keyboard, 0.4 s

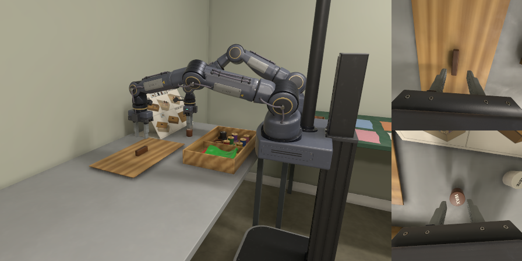R -34 438 1514, 0 100 0, 23 0 97, 44. L -257 402 1206, 0 100 0, 90 0 -43, 44. Base. Camera 510, 0 30 95, 100 -1 0

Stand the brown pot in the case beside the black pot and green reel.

R> a2 f2 w1
